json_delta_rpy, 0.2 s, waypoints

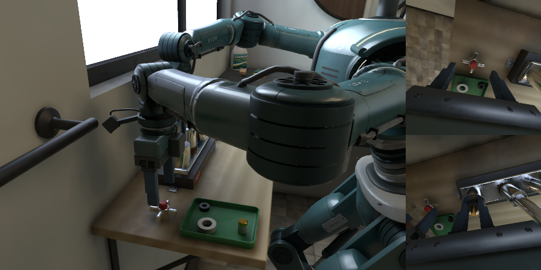R 446 144 109, -1 0 -100, 1 -100 0, 21. L 431 295 71, -1 0 -100, 1 -100 0, 72. Base. Camera 229 762 392, 23 -89 -38, -97 -26 1

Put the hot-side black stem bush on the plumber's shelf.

{"right": {"position": {"x": 0.0, "y": 0.0, "z": 21.0}, "rotation": {"roll": 0.0, "pitch": -0.1, "yaw": 0.0}, "grip": 0.11}, "left": {"position": {"x": 0.0, "y": -0.1, "z": 0.0}}, "base": {"forward": -0.2, "left": 0.0, "turn_left": 0.0}}
